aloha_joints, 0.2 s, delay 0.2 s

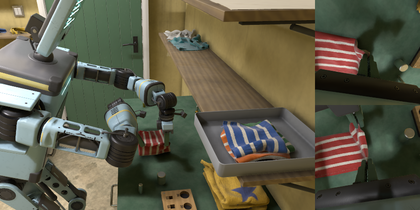R joints 93 11 -94 109 -136 101 96, 441 -4 890, 47 -12 -87, -1 -99 13, 4. L joints 95 8 -82 67 -102 82 57, 557 -4 884, 0 -14 -99, -2 -99 14, 3. Torso joints 452. Base. Camera 406 -962 1600, 10 88 -47, 99 -11 0
[1.667, 0.143, -1.434, 1.174, -1.779, 1.439, 0.992, 0.03, 1.625, 0.192, -1.634, 1.910, -2.371, 1.755, 1.670, 0.04, 0.452, 0.000, 0.000, 0.000]

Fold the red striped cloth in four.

[1.666, 0.145, -1.433, 1.175, -1.779, 1.438, 0.991, 0.04, 1.625, 0.190, -1.634, 1.908, -2.370, 1.756, 1.670, 0.04, 0.452, 0.002, 0.057, -0.003]
